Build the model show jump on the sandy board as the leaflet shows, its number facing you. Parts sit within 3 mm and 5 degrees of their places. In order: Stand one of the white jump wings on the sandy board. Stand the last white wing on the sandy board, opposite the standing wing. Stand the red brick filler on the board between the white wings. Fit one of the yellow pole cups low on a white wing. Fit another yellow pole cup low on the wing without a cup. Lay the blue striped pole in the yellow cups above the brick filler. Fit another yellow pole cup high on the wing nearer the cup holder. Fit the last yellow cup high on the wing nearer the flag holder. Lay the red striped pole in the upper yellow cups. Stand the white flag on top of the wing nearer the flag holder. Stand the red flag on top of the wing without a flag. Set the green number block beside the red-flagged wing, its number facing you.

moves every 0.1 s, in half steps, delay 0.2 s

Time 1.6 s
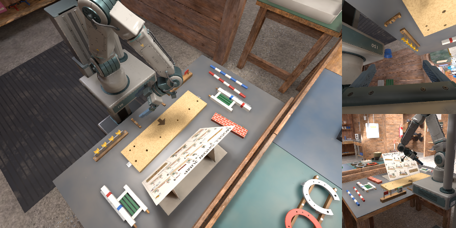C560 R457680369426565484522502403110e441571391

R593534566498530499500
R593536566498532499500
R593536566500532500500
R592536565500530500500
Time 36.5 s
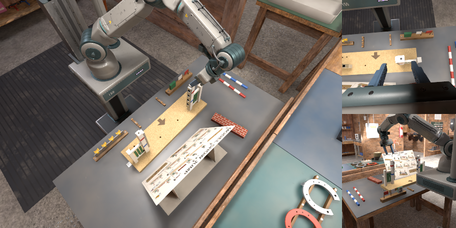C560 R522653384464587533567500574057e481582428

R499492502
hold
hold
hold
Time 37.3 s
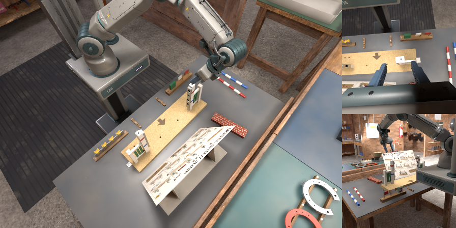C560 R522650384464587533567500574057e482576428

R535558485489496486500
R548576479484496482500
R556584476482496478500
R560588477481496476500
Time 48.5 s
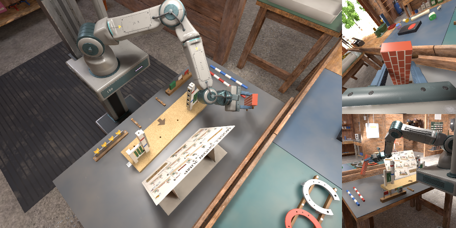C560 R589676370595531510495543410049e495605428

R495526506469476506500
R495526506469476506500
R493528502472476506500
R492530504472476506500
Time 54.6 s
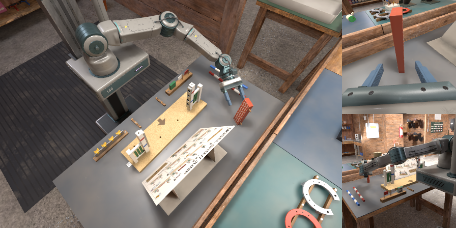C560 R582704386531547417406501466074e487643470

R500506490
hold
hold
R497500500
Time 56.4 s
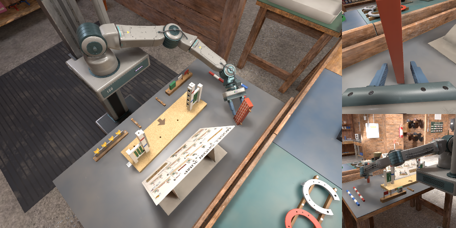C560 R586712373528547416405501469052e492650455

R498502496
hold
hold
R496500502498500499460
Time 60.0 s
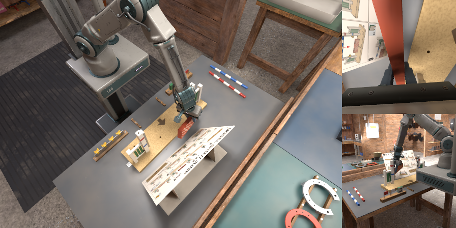C560 R518704361521598503415517550022e468570389

R427514510535518492500
R433520510532514492500
R444526509523512493500
R460528508517508495500
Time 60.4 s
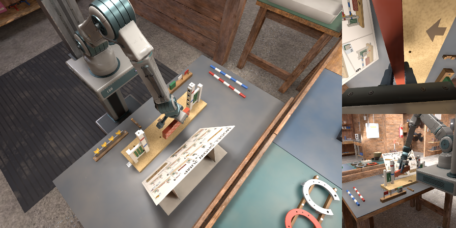C560 R504705362528593523423507563022e453570371

R477524507510506498500
R489520504
R496512502
hold
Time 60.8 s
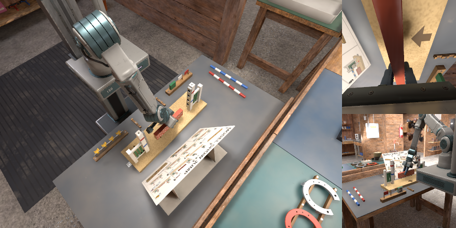C560 R495710363533589533427501569022e444575360

hold
hold
R497504503
R499508504500500503500
R499514504
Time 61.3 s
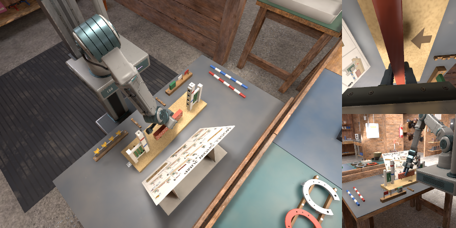C560 R495711363533589533428501569022e444577359

R501516506500500503500
R499518504502500501500
R499518502
R497518500
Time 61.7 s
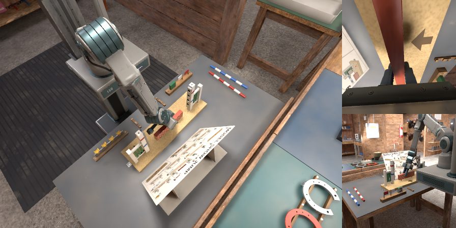C560 R495714364531589534428499569022e446578358

R497520500
R496524502
R496528502
R496530502
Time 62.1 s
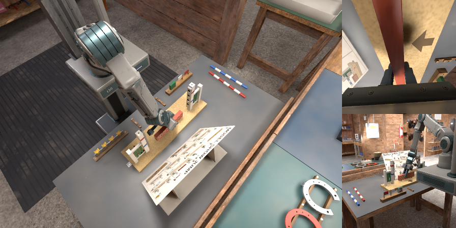C560 R495715364531588535427499568022e447580357

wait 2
R497524503
R497518503
R497510503
R496500502
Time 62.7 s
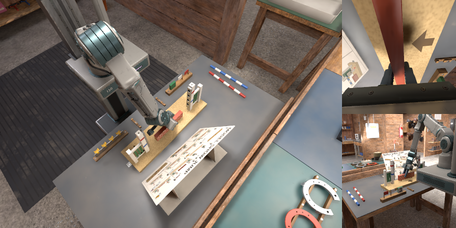C560 R495715364532588535427499568022e447580357

R497496500494502501500
R497492500
hold
R499496502
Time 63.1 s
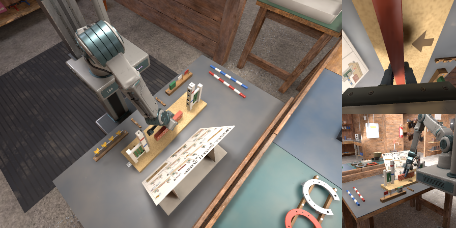C560 R495715363531589533428499569022e446580358

hold
hold
hold
hold
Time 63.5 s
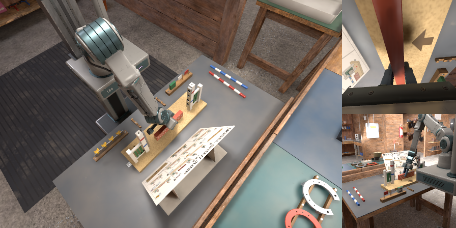C560 R495714363531589533428500569022e446578358

hold
R497502503
R497504503
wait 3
R499502502500500497500
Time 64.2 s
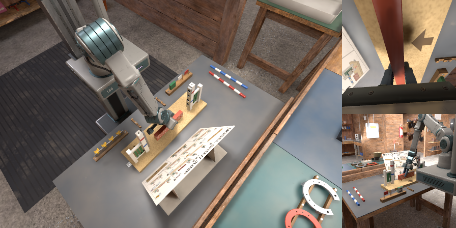C560 R495714364531589533428500569022e446579358

R499504502
R499508502
R499512502
R499516502
R496518502
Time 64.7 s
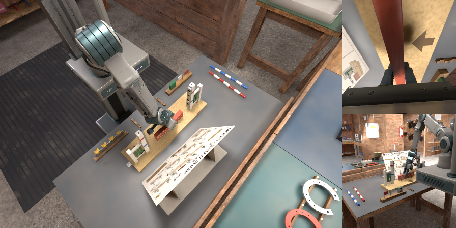C560 R495715363532589533428501569022e445580357

R497518503
R499514502
hold
hold
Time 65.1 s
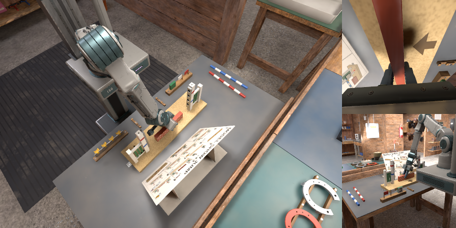C560 R495718363532589533428501569022e445582355

hold
R497504503500500500530
hold
hold
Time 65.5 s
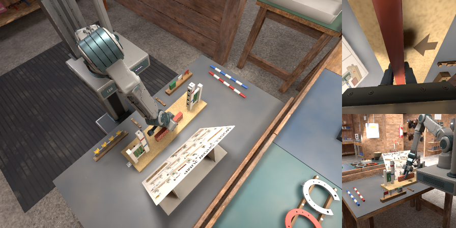C560 R496718363532589533428501569027e446583355

hold
R497498500
R496494499
R491484495
R486474491
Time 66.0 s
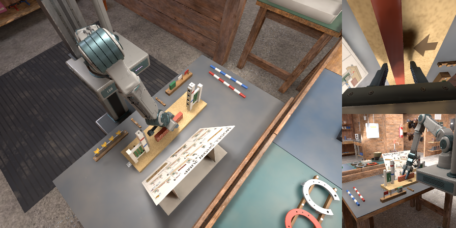C560 R495719363532589533428501569052e446583355

R482466488498498499500
R475462487496494499500
R465464487491488498500
R453470488487482500500
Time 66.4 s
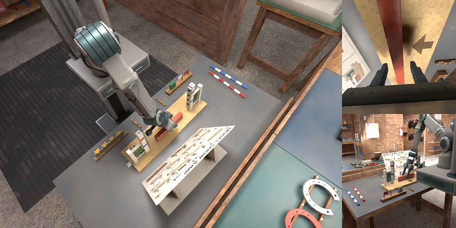C560 R493714361532589532427501569052e444579357

R443480487482478500500
R438490488477474499500
R432496488476472498500
R429502486477470499500
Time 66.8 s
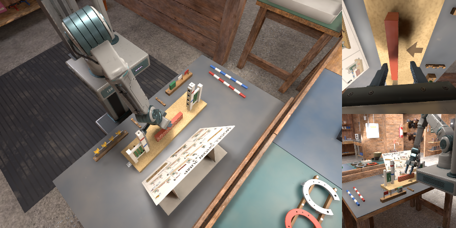C560 R485707358529592528420507560052e439571360

R429502486476470501500
R430502487474470500500
R432500488474470500500
R430500487477470499500
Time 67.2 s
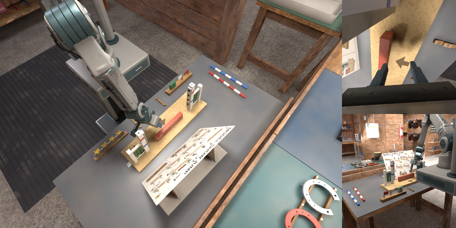C560 R471707355525595518410516540052e431567360

R432498486477470499500
R432496486474470500500
R430494484474470500500
R431492483474470500500
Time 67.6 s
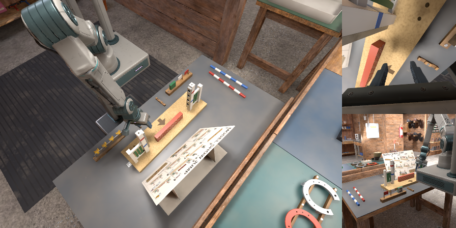C560 R458706352522597506404521517052e419564359

R434492477477470499500
R433490471477470499500
R434492464476470498500
R434492461474470500500
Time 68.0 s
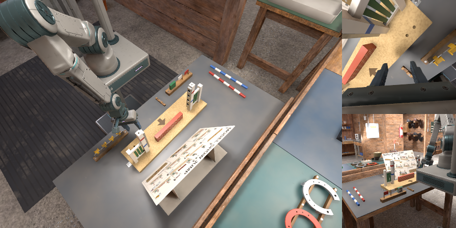C560 R446705349522597494403522495052e405562359

R433494458474470500500
R434496454474470500500
R432500457476470498500
R429504463477472499500
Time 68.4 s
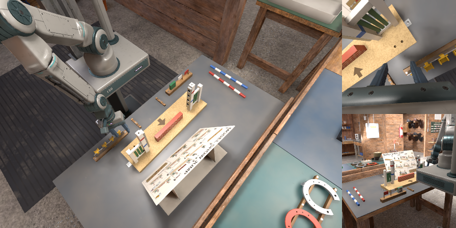C560 R431702340525595482407519468052e390562361

R428508477477470499500
R428512490474470500500
R427518505474472500500
R431522516477474499500
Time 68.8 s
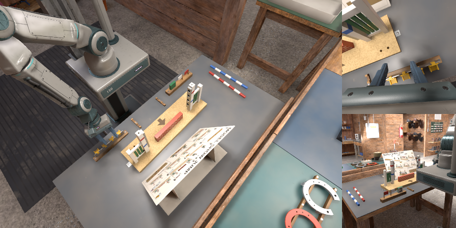C560 R417703332530591472416512447052e372566363

R442526520481478498500
R458528520486482499500
R474526513490490500500
R491522505
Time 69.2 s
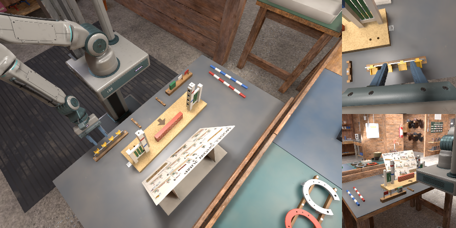C560 R404707334537586464428502431052e353573368

R496514502500498500500
hold
R497502500500500500500
hold
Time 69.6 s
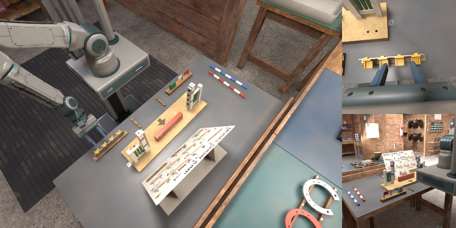C560 R401711336538584462431499428052e348579368

hold
hold
R500506500500500500485
R501512498
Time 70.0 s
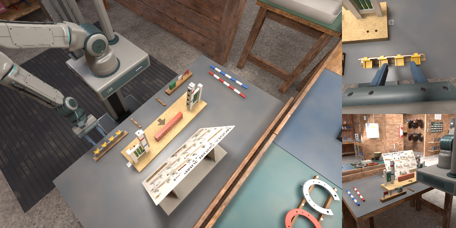C560 R401711336538584463431499427052e348579368

R503522497
R502528494502500501500
R504532495
R505530494
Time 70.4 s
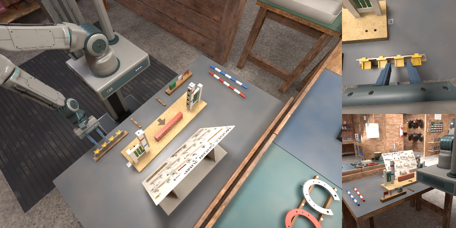C560 R401714335538585463431499427037e349581366

R504528495
R504524495
R503518497
R501512498
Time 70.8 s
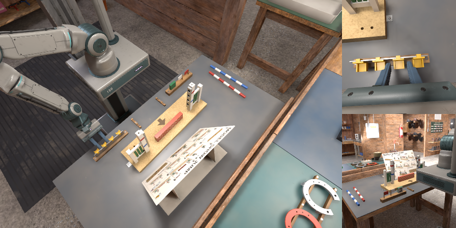C560 R403720334538585463431499427037e350586360

hold
hold
hold
hold
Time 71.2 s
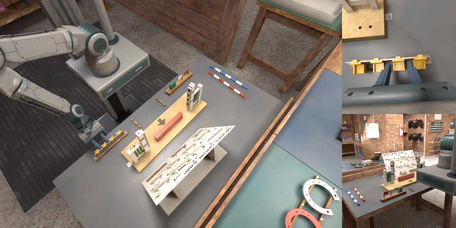C560 R403722333538585463431499427037e351589358

R499502502500500500464
hold
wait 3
R497496500
R497490500
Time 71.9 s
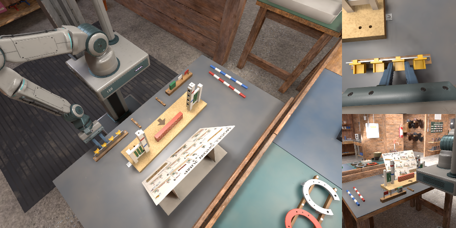C560 R403722333538585463431499427025e351588358

R499478502
R503468500500502500500
R511454493500506500500
R523442485498512499500
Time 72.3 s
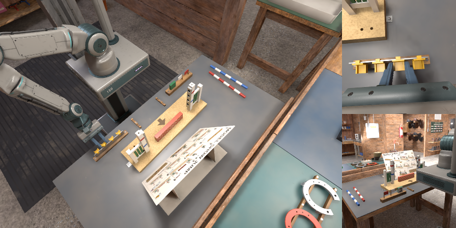C560 R403719333538585463431499427025e351586359

R535430477498520499500
R544422469500526500500
R554420462500532500500
R560418461501534498500
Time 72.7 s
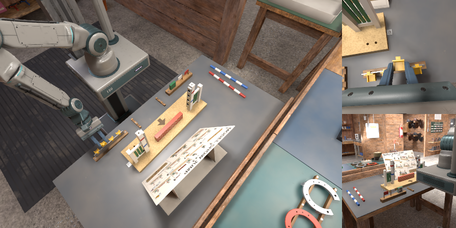C560 R408706329534585460424499435025e359574363

R563418467500536500500
R564420475500538500500
R567426487500538500500
R565430499502538501500
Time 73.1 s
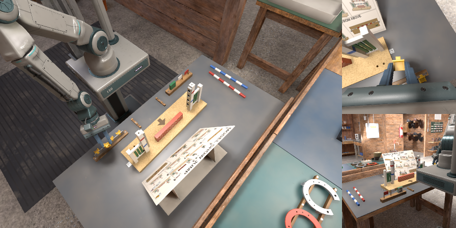C560 R419691323525585454412500452025e381557369

R560438512500538500500e619458566
R555448521500536500500e599470562
R547460531500534500500e588480559
R546464535500534500500e583486557
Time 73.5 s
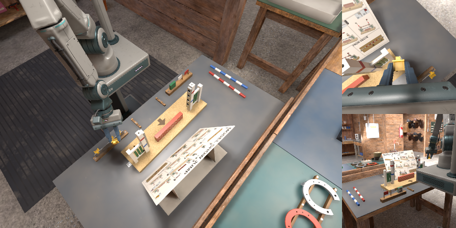C560 R435675322511585449402500480025e405545383

R551470545500536500500e567492547
R554478551500538500500
R554490554501540498500
R555504553503540500500
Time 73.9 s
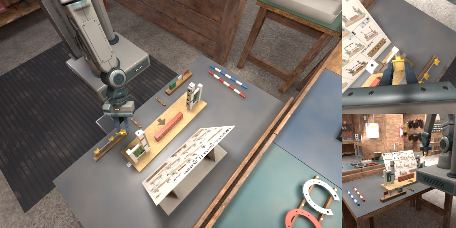C560 R446667330498585448400501504025e418540397

R555518547503540500500
R553538536502540501500
R549554522500540500500
R546572509500540500500
